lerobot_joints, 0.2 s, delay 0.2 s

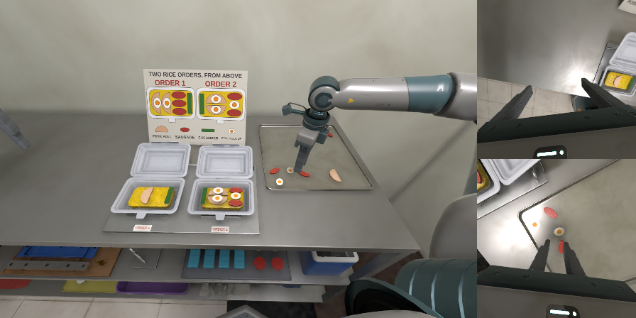R joints 109 67 -113 120 -86 81 14, 495 -379 878, 0 1 -100, 61 -79 -1, 34. L joints 112 52 -97 81 102 -102 29, 645 427 1053, 0 0 -100, 0 -100 0, 128. Torso joints 617. Base. Head -19 44. Camera 133 -27 1347, 68 -23 -69, -32 -95 0
{"right_j1.pos": 109.1, "right_j2.pos": 66.9, "right_j3.pos": -112.9, "right_j4.pos": 120.4, "right_j5.pos": -86.1, "right_j6.pos": 81.5, "right_j7.pos": 14.3, "right_grip.pos": 27, "left_j1.pos": 111.8, "left_j2.pos": 52.2, "left_j3.pos": -97.0, "left_j4.pos": 80.7, "left_j5.pos": 101.6, "left_j6.pos": -102.2, "left_j7.pos": 29.1, "left_grip.pos": 100, "t1.pos": 617.1, "forward.pos": 0.0, "left.pos": 0.0, "turn_left.pos": 0.0, "pan.pos": -18.9, "tilt.pos": 43.6}

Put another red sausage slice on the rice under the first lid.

{"right_j1.pos": 107.7, "right_j2.pos": 69.9, "right_j3.pos": -113.8, "right_j4.pos": 119.5, "right_j5.pos": -88.6, "right_j6.pos": 80.7, "right_j7.pos": 7.5, "right_grip.pos": 27, "left_j1.pos": 111.9, "left_j2.pos": 52.1, "left_j3.pos": -97.0, "left_j4.pos": 80.7, "left_j5.pos": 101.6, "left_j6.pos": -102.2, "left_j7.pos": 29.0, "left_grip.pos": 100, "t1.pos": 616.9, "forward.pos": 0.0, "left.pos": 0.0, "turn_left.pos": 0.0, "pan.pos": -18.9, "tilt.pos": 43.6}
